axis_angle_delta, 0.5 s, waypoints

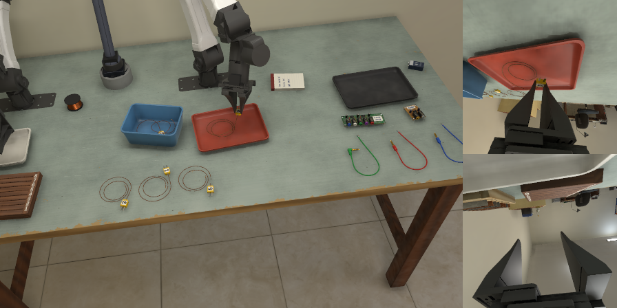R 362 -299 901, 97 4 -24, -6 100 -7, 75. L 266 374 851, 47 -18 -86, 35 94 0, 15. Camera 1164 285 1692, -66 4 -75, 12 99 -5

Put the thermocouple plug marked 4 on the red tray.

right position: 0.0 0.0 0.0
left position: 0.0 0.0 -3.0; rotation: -0.60 -0.77 -0.24 0.4; gripper: 1.0
